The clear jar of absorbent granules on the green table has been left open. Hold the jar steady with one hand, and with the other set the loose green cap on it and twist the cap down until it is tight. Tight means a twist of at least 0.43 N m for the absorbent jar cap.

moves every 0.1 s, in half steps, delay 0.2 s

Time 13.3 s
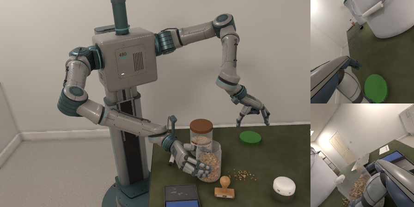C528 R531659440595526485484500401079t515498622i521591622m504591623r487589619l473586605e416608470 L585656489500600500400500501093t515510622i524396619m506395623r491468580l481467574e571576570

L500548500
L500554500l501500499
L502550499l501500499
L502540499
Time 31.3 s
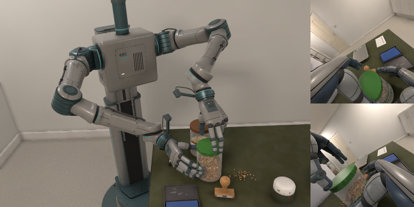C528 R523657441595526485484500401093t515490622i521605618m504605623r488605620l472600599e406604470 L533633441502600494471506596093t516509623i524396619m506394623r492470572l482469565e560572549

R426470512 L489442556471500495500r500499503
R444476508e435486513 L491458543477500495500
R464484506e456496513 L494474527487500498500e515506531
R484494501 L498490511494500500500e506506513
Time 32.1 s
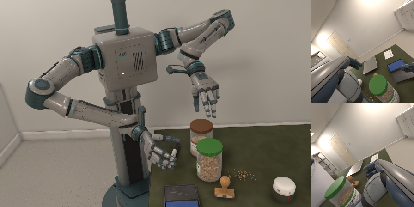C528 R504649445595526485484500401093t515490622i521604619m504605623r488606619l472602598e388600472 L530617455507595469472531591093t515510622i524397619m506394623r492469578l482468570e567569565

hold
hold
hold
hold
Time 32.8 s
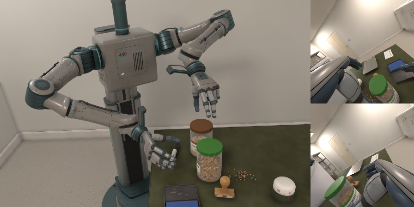C528 R504649445595526485484500401093t515490622i521604619m504605623r488606619l472602598e388600472 L530618454506595470472531591093t515510622i524397619m506394623r492469578l482468570e567569565

done
